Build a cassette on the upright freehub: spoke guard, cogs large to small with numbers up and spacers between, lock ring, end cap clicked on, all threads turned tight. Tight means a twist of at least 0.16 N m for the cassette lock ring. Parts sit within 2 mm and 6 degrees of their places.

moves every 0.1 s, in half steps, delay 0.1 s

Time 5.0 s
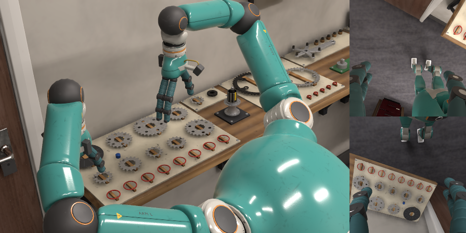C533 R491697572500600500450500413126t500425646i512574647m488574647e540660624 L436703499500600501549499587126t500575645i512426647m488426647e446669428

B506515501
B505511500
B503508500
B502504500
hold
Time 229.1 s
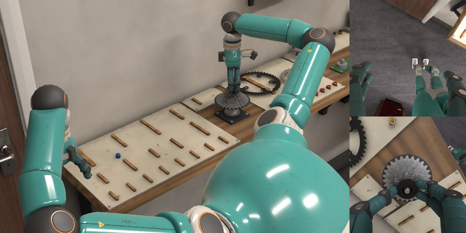C533 R537742670501600499494499400032t500473645i512522646m488522646e595682625 L430703494500600501549499587126t500575645i512426647m488426647e440669423

R500500500497614499500
R498500501499614498500
R498500501500614500500
R500500500500616500500
R500500500498614501500
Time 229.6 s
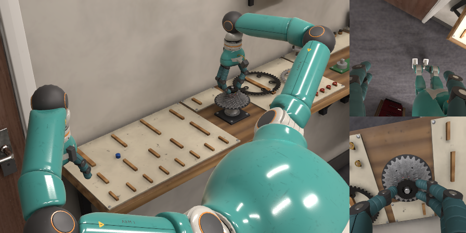C533 R537742670499600499410499457032t500473645i512522646m488522646e595680624 L430703493500600501549499587126t500575645i512426647m488426647e440669423

R498500501498614501500
R500500500500614500500e501498497
R500500500500614500500
R500500500498614501500
R500500500498616501500
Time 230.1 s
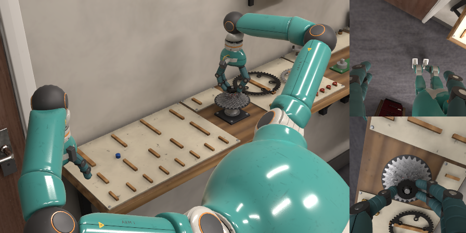C533 R537742671498600500419498559032t500473645i512522646m488522646e596679623 L430703493500600501549499587126t500575645i512426647m488426647e440669423

R500500500500614500500
R500500500499614498500
R500500500498616501500
R500502500498616501500
R500502500498614501500
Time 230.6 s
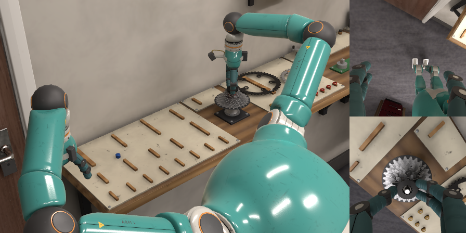C533 R537742671499600502514498599032t500473645i512522646m488522646e594675621 L430703493500600501549499587126t500575645i512426647m488426647e440669423

R500502500500614500500e496494500
R500502500500614500500
R500502500498614501500
R502502499498614501500
R500502500498614501500
